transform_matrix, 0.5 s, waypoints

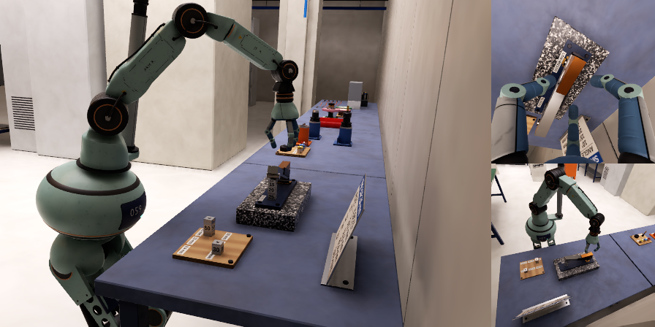R 473 294 1002, 7 1 -100, 100 -1 7, 61, tips 0 -39 147, 33 19 147, -33 20 146. Base. Camera 731 -1112 1298, -26 93 -25, 96 28 4
matrix: 0.014 0.997 0.072 0.473 1.000 -0.015 0.007 0.294 0.008 0.072 -0.997 1.002; gripper: 0.061; thumb: 0.000 -0.039 0.147; index: 0.033 0.019 0.147; middle: -0.033 0.020 0.146
base: 0.000 0.000 0.000

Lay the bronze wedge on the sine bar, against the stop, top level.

matrix: -0.025 0.921 0.389 0.424 0.975 -0.064 0.213 0.264 0.221 0.385 -0.896 1.061; index: 0.032 0.020 0.146; middle: -0.033 0.019 0.147
base: -0.001 -0.001 0.000
